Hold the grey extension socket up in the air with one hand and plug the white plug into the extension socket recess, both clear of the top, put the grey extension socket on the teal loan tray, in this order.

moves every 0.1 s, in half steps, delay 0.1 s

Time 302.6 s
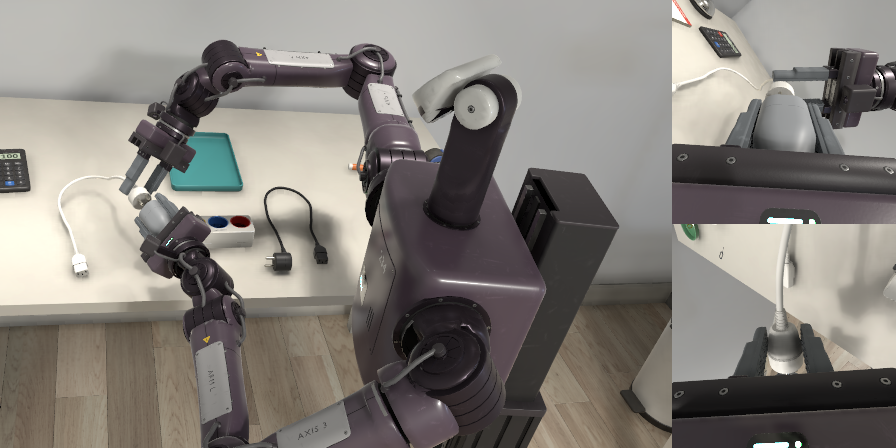C534 R444698539459576450563564544033e546648593 L453695528443500582553423537045e505698395

L502498499
hold
R504498499
R504498499
hold
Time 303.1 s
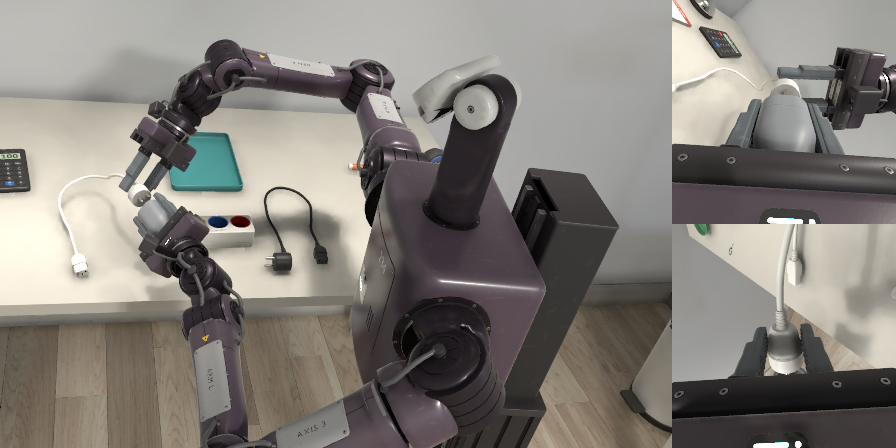C534 R444697539458575449563564544033e546650594 L453695529443500582553423537045e505698396

hold
hold
hold
hold
hold
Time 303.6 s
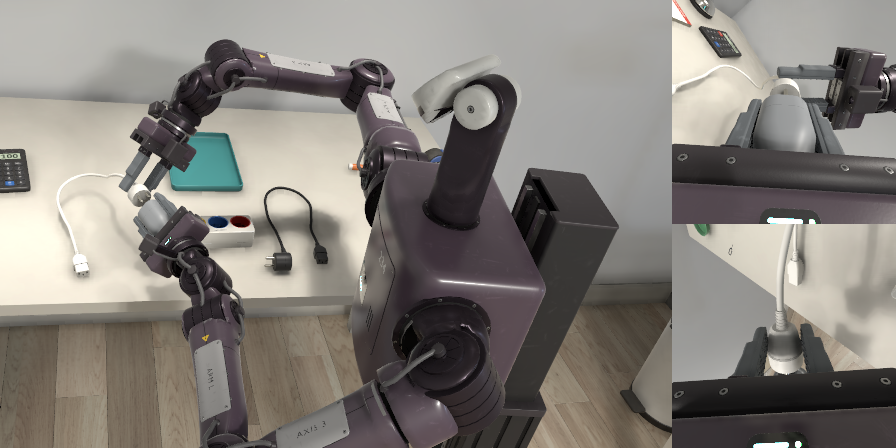C534 R444697539458575449563564543033e546651594 L453695529443500582553423537045e505698396

hold
hold
hold
hold
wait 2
R508498494501500502500
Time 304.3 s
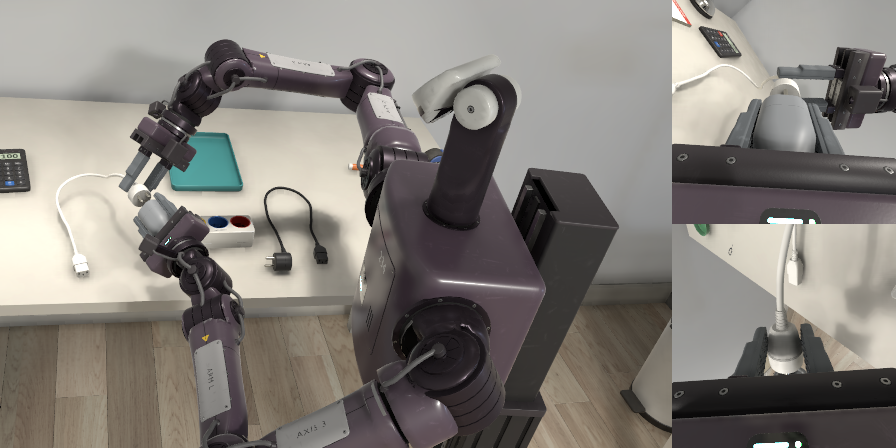C534 R444697539458575449563564543033e546651594 L453695529443500582553423537045e505698396

R512500490503500503500
R517500483503500503500e497548500 Le498500504
R522498476e499540498
R526500472501500502500e502532499
R524498472e502522499
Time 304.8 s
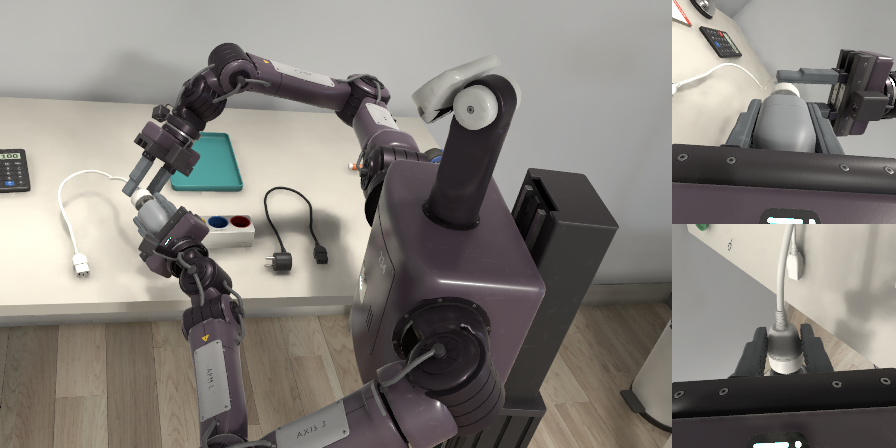C534 R447697534456575451562565544033e545662594 L453695529443500582553423537045e505698395

R519498479
R512498487
R512498487
R512498487
R514498486 L498496504
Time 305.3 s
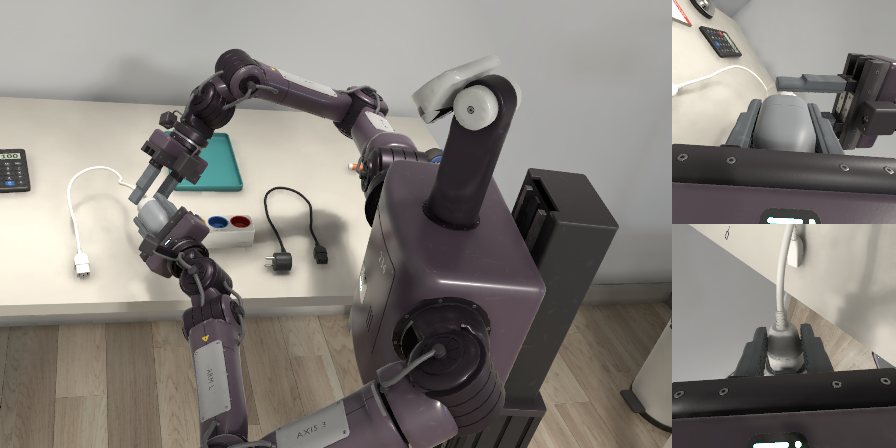C534 R450698531456575451562565544033e546666593 L453696528443500582553424537045e505698395

R513498484 L495496510
R514498483 L492498512
R517500480 L489498515
R519500476 L487498516
R517500477 L487498516
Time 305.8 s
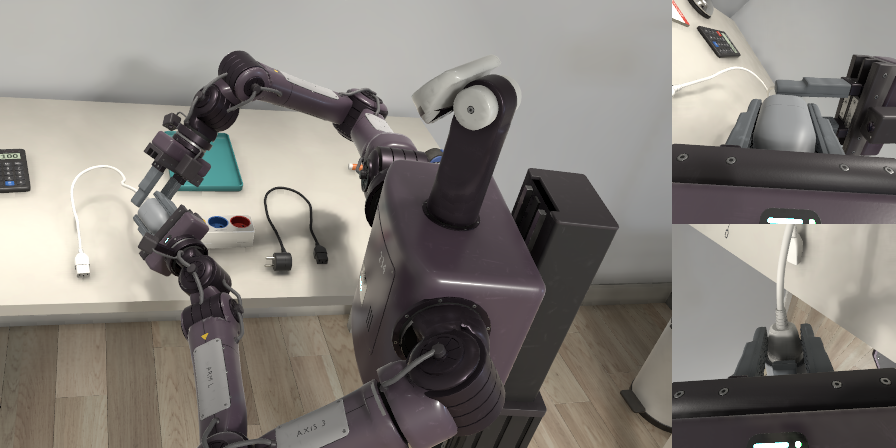C534 R451697529455576453562565544033e546667593 L453695530443500582553424537045e505698397

R519500476
L489498515
R519500476495492497500
hold
hold
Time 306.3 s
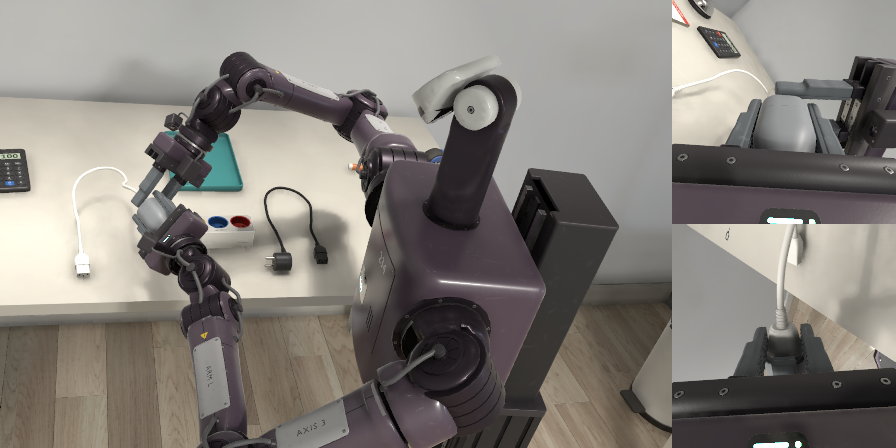C534 R451697529454576454562565544033e546667593 L452695530443500582553423537045e505698397

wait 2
R516500481496494498500 L492498512
R511500488 L495498510
R506500495499496498500 L497498505
R503498500500498500500 L500498503
R503498503 L503498500
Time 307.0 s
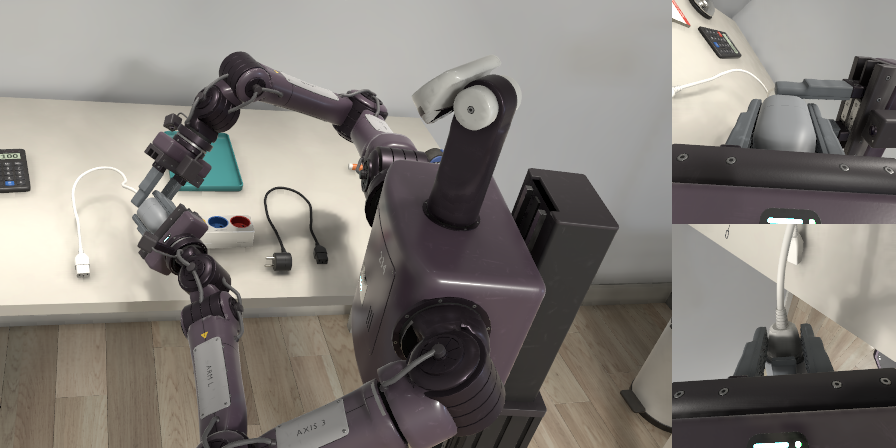C534 R451697529455576453562565544033e546667593 L452695530443500582553423537045e505698397

R501498504501500502500 L503496497
hold
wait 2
R504498499500500500500
hold
L503498495
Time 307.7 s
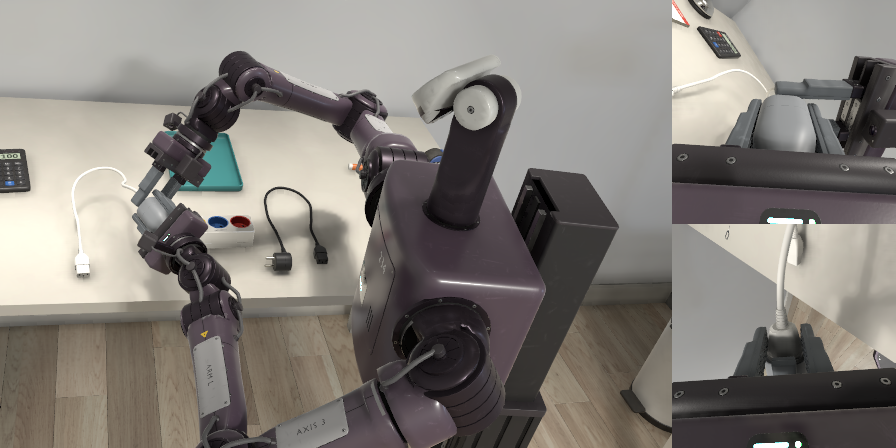C534 R451697530455576453562565544033e546667593 L452695530443500582553424537045e505698397

hold
R504498499
hold
L502498496501500502500
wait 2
R503498500500500500536
hold
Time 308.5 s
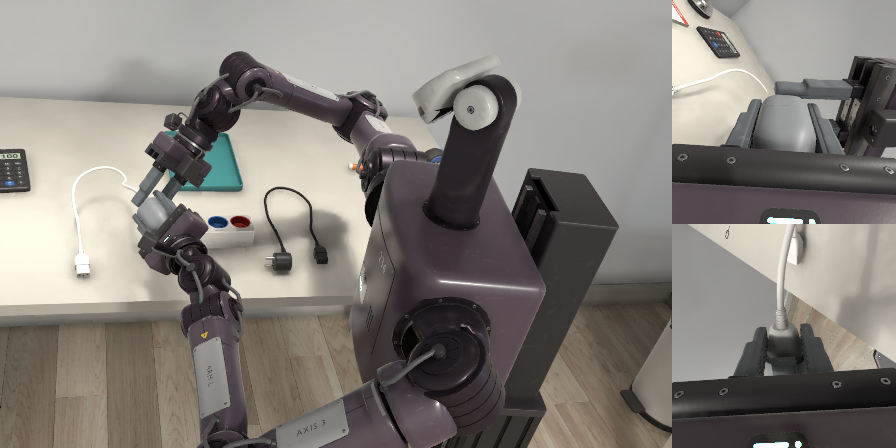C534 R451697529454575453562565544033e546668593 L453695530443500582553424537045e505698397

hold
hold
hold
R503498497
hold
hold
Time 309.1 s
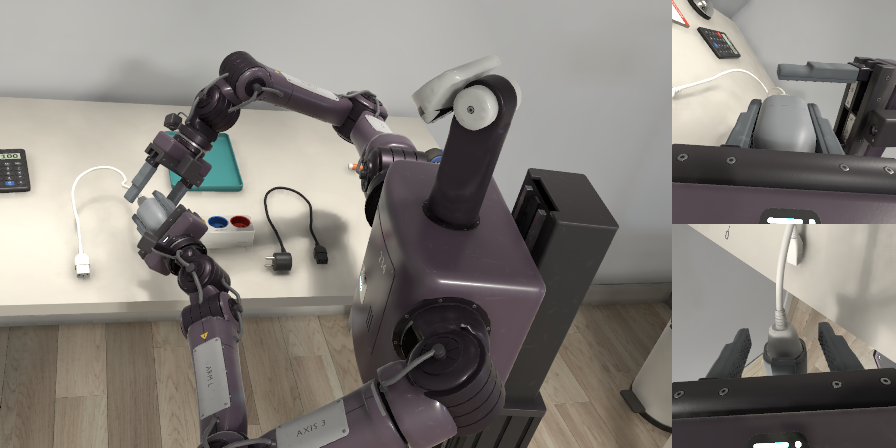C534 R451697529454576453562565544069e546667593 L452695530443500582553424537045e505698397

R505498496
R508498494
R514500483
R522502471
R522500468499498498500
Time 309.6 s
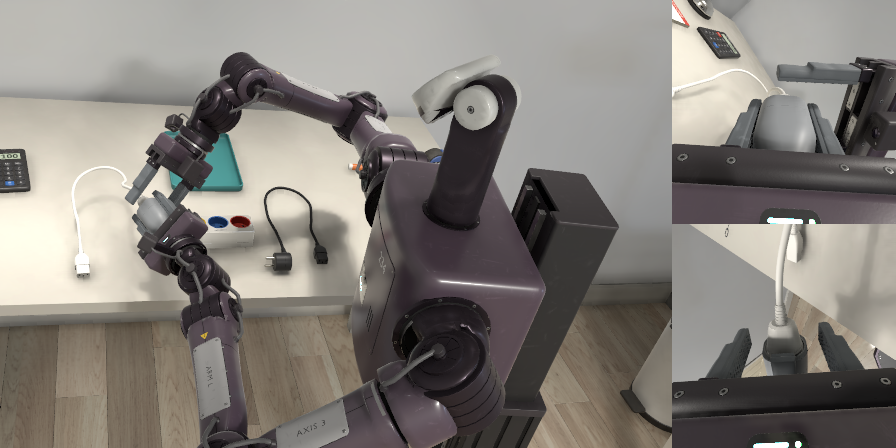C534 R453698527454576453562565544069e546669593 L452695530443500582553424537045e505699397

R518500474
R511500485
R508498494
hold
hold
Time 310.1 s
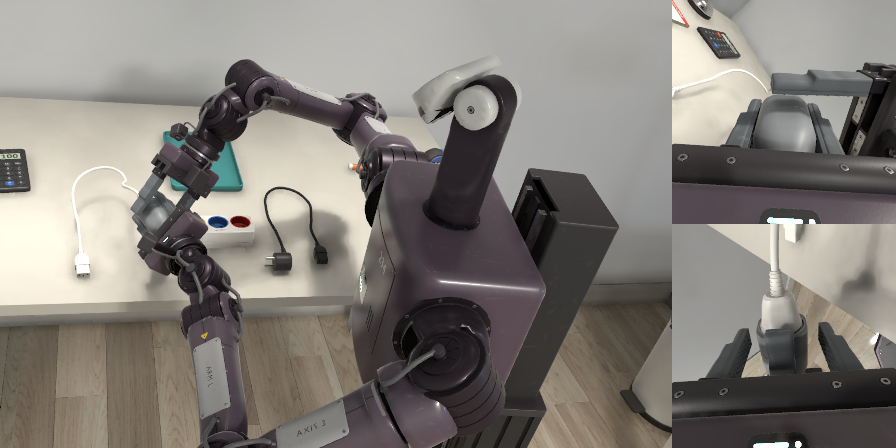C534 R456698522455576452562565544069e546669593 L452695530443500582553424537045e505699397

R503498497500500500460
R502498499500500500460
R502498499500500500460
hold
R504498499500500500460
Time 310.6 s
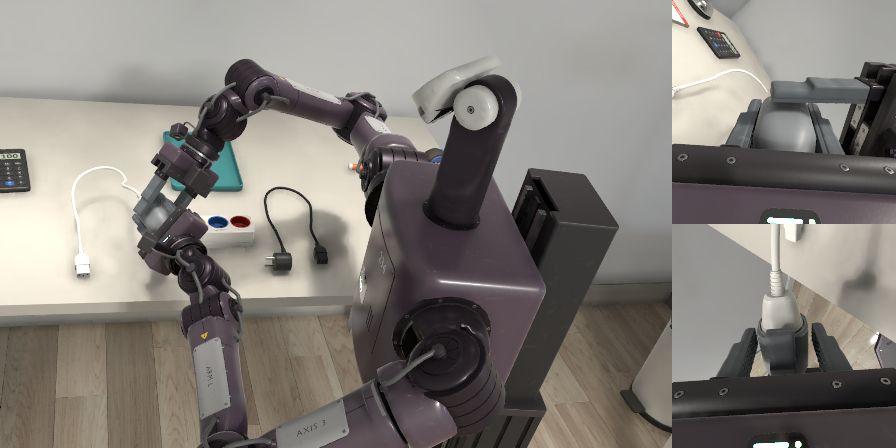C534 R455698522456576452562565544045e546668593 L452695530443500582553424537045e505698397

R504498499500500500460
R504498499500500500490
R504498499500500500490
R504498499500500500490
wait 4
L503498497500500500524
hold
hold
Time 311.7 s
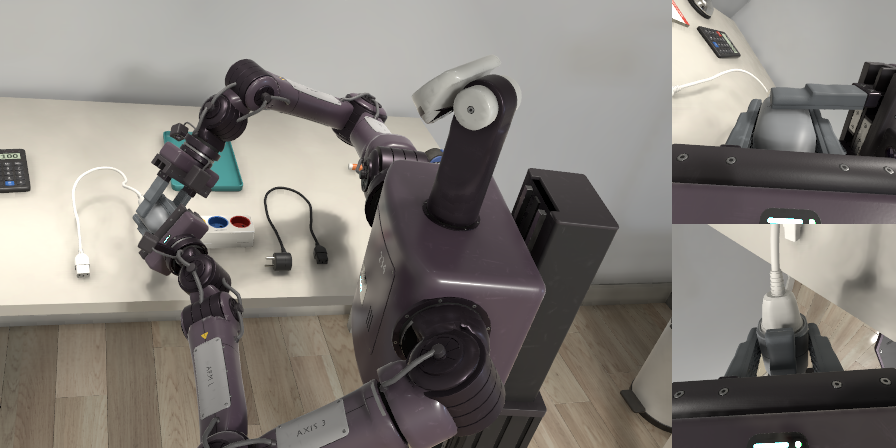C534 R456698522456576452563565544044e546669593 L453695530443500582553424537045e505698397

R502498499
hold
L502498499
L505498493
L512498487
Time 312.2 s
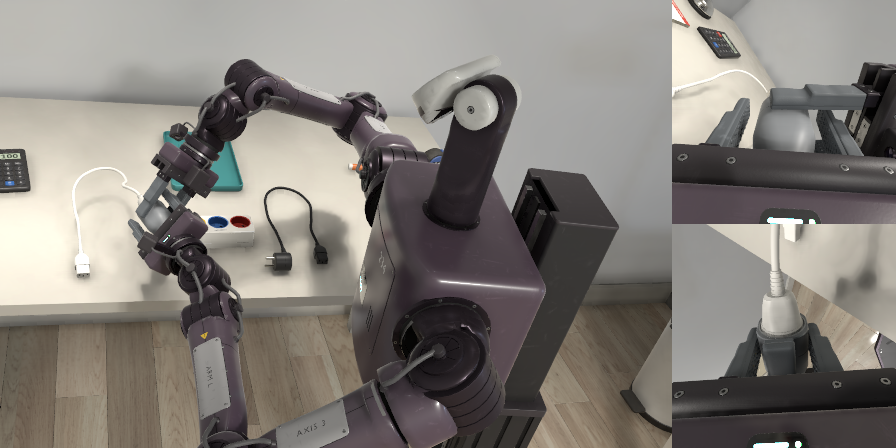C534 R455698522456576452563564544044e546668593 L453695530443500582553424537069e505698397

R504498505503498500500 L521498472
R507500515503492497500 L531498456
R510502533505482493500 L543498442e519502445
R513504555508470491500 L549498434e522498434
R515508576511462488500 L551498428e530498430
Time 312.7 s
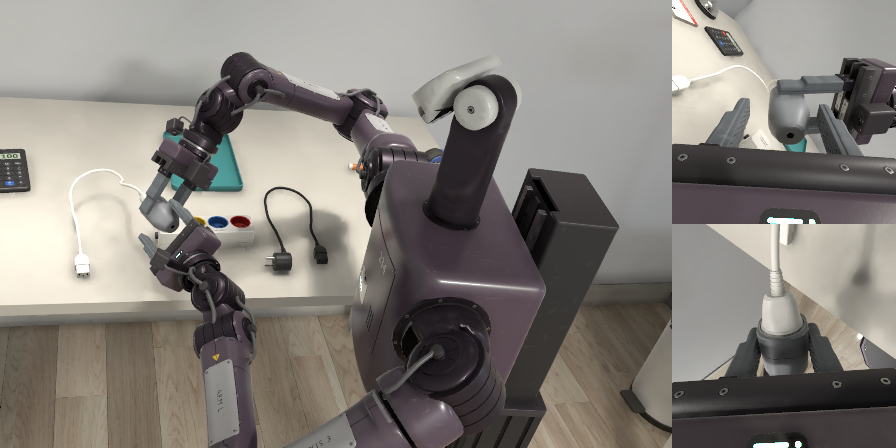C534 R457699530466579449559560555044e546664593 L462695517443500582553424537069e510699383

R517510591512456487500 L553500423e537496426
R519510599517452489500 L554500428e540492429
R519508602518450490500 L549498434e539490438
R516508602519448492500 L537498448e532492452
R513510602520448493500 L526500465e521494469
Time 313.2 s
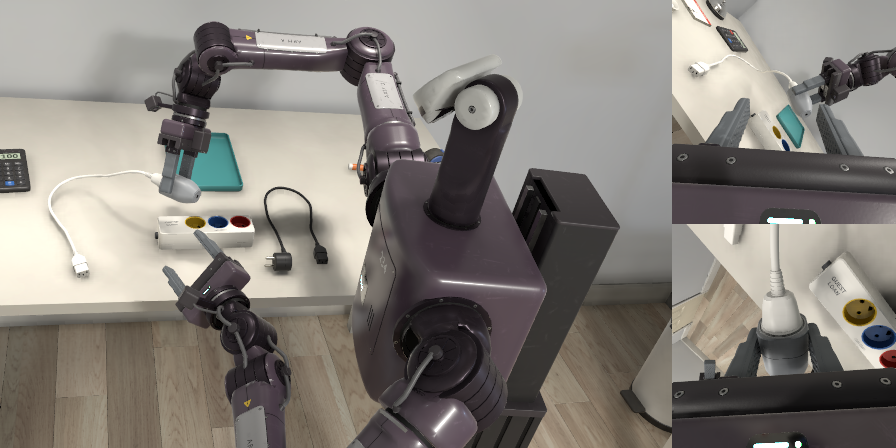C534 R462703561502590456528542586044e538628587 L475695498443500582553424537069e520697365

R512510603522448495500 L514498480
R512510603520450496500
R512508603521450497500
R512508603523448502500
R510510602521450503500
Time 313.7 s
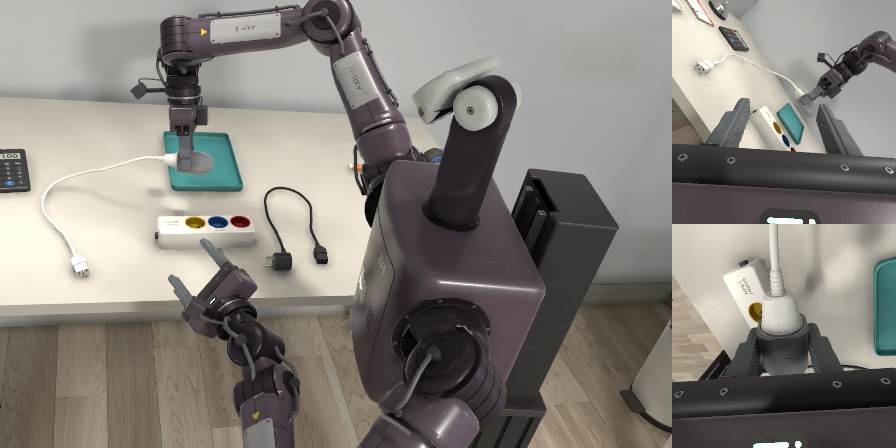C534 R464706587519595477488525596044e519614569 L476695496443500582553424537069e522697363

R509516600520454504500
R506524597518458506500
R507530591515464505500
R507536589514468507500
R506542584512472508500
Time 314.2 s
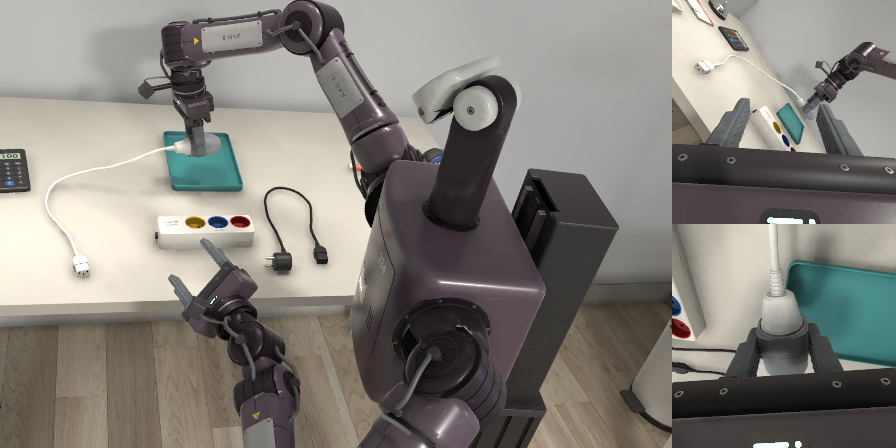C534 R465714616519598501449509586044e513617567 L476695496443500582553424537069e522697363

R506546579511474507500
R507546573508476506500
R508542562508482506500
R506538544505486506500
R504530526504492505500
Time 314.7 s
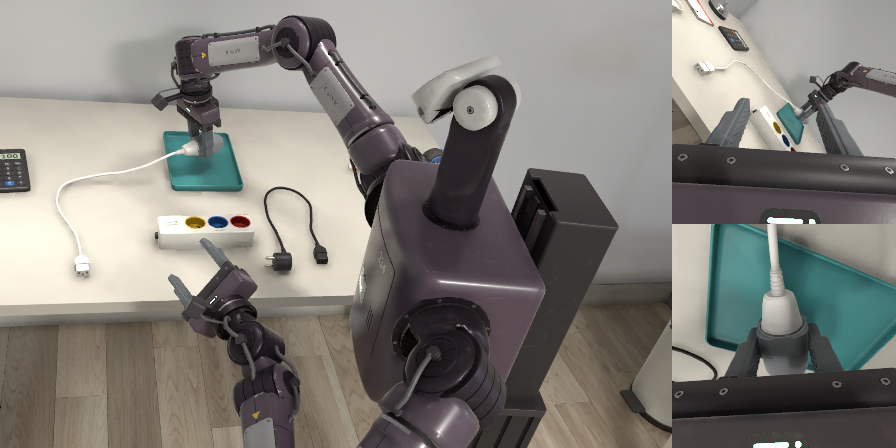C534 R466726633514598510434501575044e511627572 L476695496443500582553424537069e522697362

R503518510
R503508500
hold
hold
hold
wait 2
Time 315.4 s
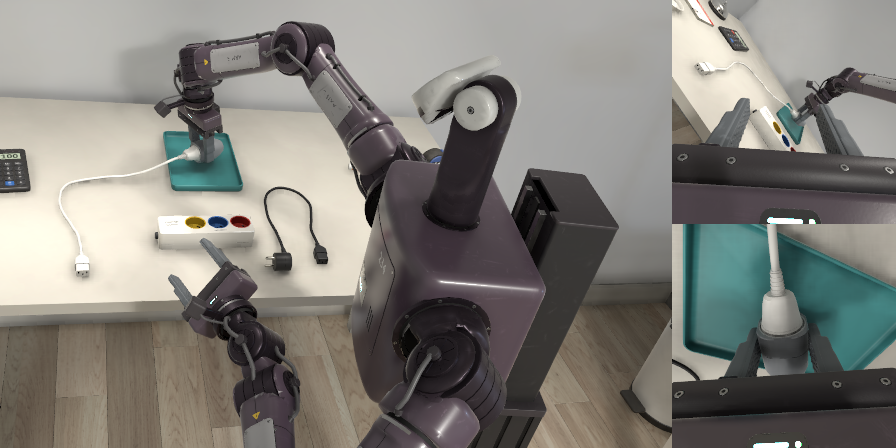C534 R466728633513598511434500575044e511628573 L476695496443500582553424537069e522697362

R503496497
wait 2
R503498497
R503502497
R503510497
R503514497
R502514499
R502514499
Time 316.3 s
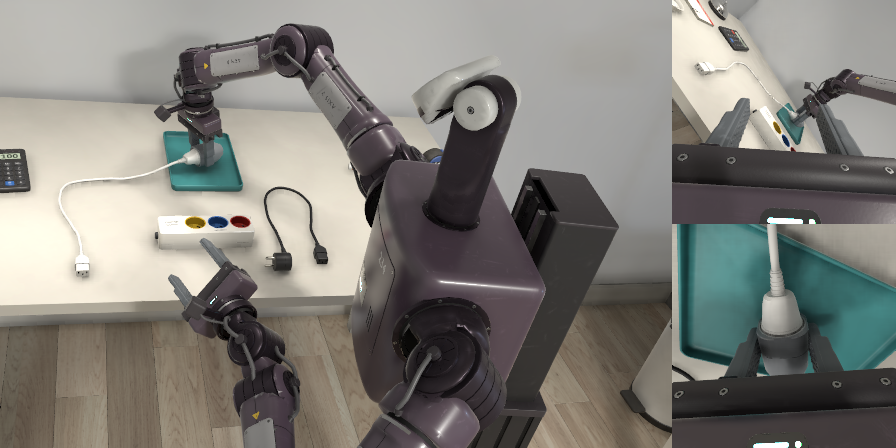C534 R466731633513598511434500575044e511630573 L476695496443500582553424537069e522697362

R503510497
R503506497
hold
hold
hold
R503502497500498500521
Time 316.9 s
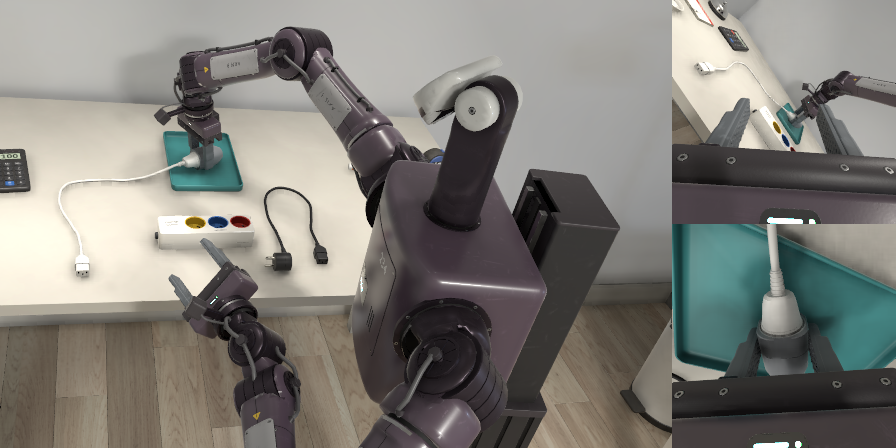C534 R466733633513599511434500575044e511631574 L476695496443500582553424537069e522697363

hold
R503500497
hold
R503498497
R503492497
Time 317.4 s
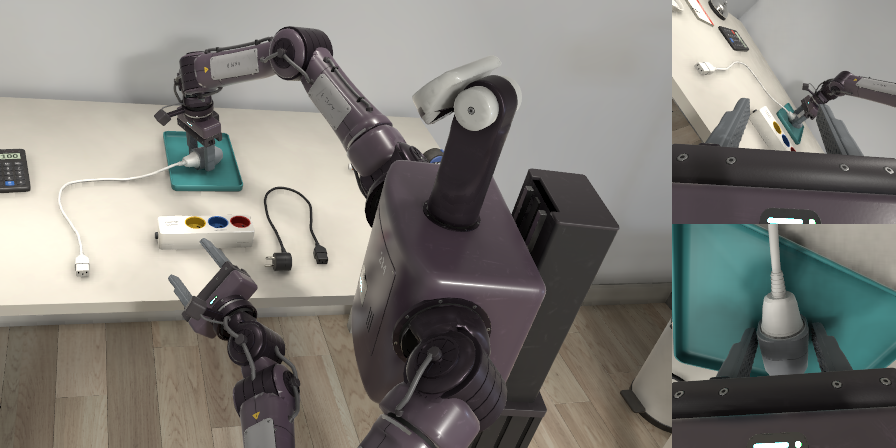C534 R466733633513599511433500574065e511631574 L476695496443500582553424537069e522697363

R503484497e500504503
R502478496
R499464490
R500448484
R502428477
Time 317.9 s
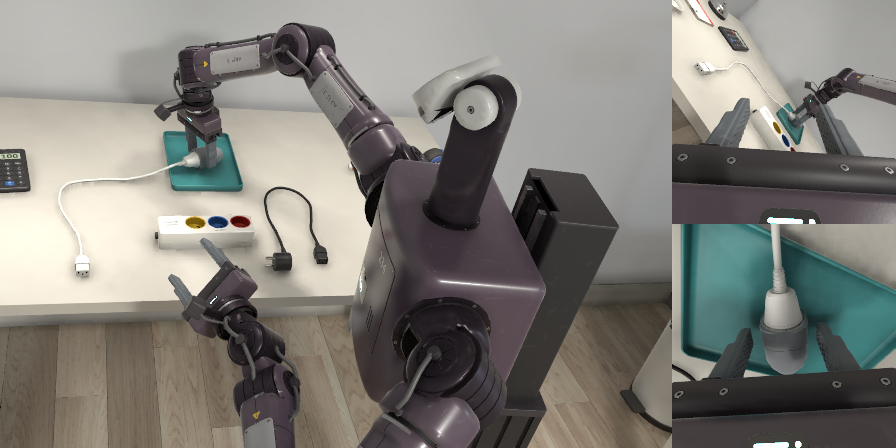C534 R465727632513599511433500574065e512626573 L476695496443500582553424537069e522697363

R508420472
R509422471
R511432472
R509450479
R507470486
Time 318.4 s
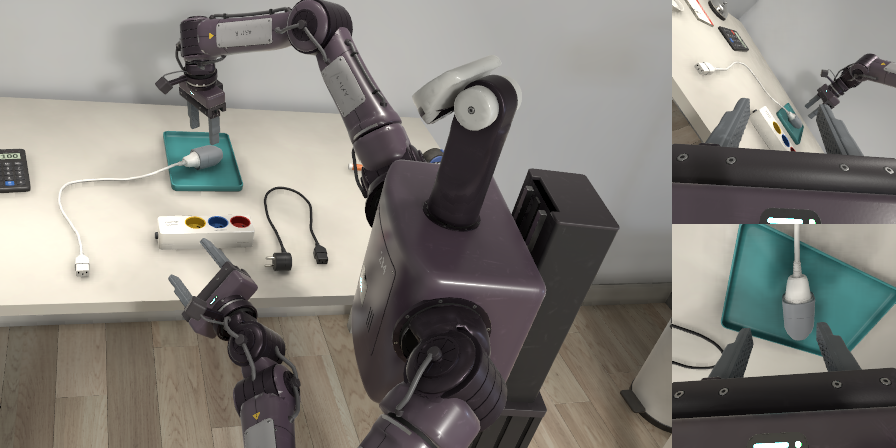C534 R467707625512599512433500574065e518613568 L476695496443500582553424537069e522697363

R504486492
hold
hold
hold
R503496497
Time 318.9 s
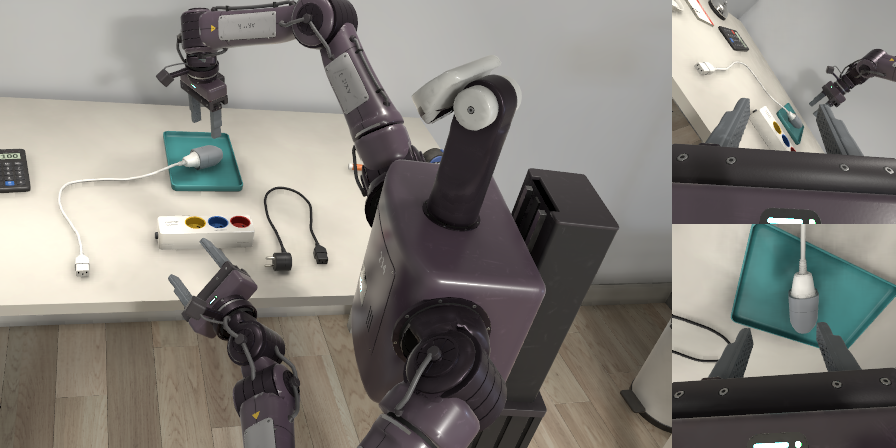C534 R467705624513599511433500574065e518612567 L476695496443500582553424537069e522697363

hold
hold
hold
hold
hold
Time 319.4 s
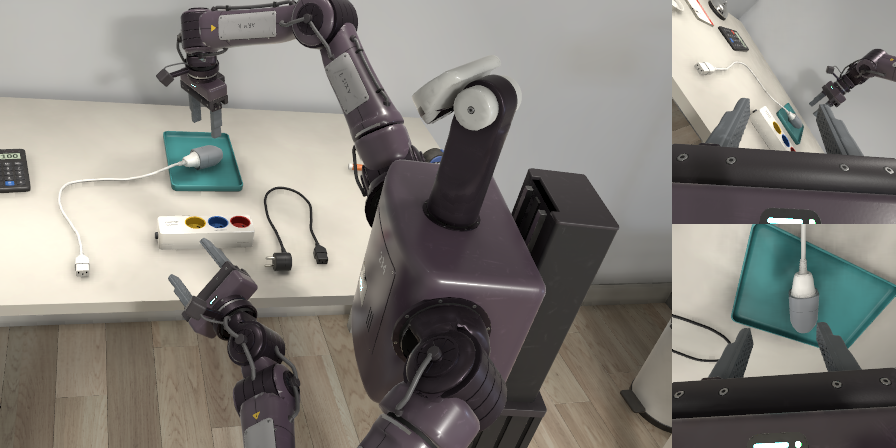C534 R467705624513599511433500574065e518612567 L476695496443500582553424537069e522697363

done
